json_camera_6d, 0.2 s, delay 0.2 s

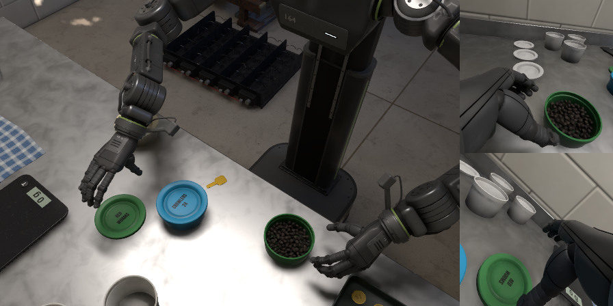R -229 76 825, -13 84 52, -46 42 -78, 81, tips 13 -27 94, 18 105 94, 3 106 95, -11 106 92, -25 100 75. L 180 174 765, -65 15 74, 48 -68 56, 69, tips 13 1 105, 18 -80 105, 4 -80 105, -10 -81 102, -23 -81 89. Camera 770, 0 -64 -77
{"right": {"position": [-0.229, 0.076, 0.825], "rotation": [0.876, 0.341, -0.340, -0.465, 0.415, -0.782], "gripper": 0.081, "thumb": [0.013, -0.027, 0.094], "index": [0.018, 0.105, 0.094], "middle": [0.003, 0.106, 0.095], "ring": [-0.011, 0.106, 0.092], "little": [-0.025, 0.100, 0.075]}, "left": {"position": [0.180, 0.174, 0.765], "rotation": [-0.585, -0.721, -0.370, 0.480, -0.676, 0.559], "gripper": 0.069, "thumb": [0.013, 0.001, 0.105], "index": [0.018, -0.080, 0.105], "middle": [0.004, -0.080, 0.105], "ring": [-0.010, -0.081, 0.102], "little": [-0.023, -0.081, 0.089]}}

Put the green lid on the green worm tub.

{"right": {"position": [-0.231, 0.093, 0.835], "rotation": [0.879, 0.341, -0.334, -0.471, 0.498, -0.728], "gripper": 0.081, "thumb": [0.013, -0.027, 0.093], "index": [0.018, 0.105, 0.094], "middle": [0.003, 0.106, 0.095], "ring": [-0.011, 0.107, 0.092], "little": [-0.025, 0.101, 0.074]}, "left": {"position": [0.174, 0.182, 0.779], "rotation": [-0.585, -0.722, -0.370, 0.480, -0.676, 0.559], "gripper": 0.068, "thumb": [0.013, 0.001, 0.105], "index": [0.018, -0.079, 0.105], "middle": [0.004, -0.081, 0.105], "ring": [-0.010, -0.081, 0.102], "little": [-0.023, -0.081, 0.090]}}
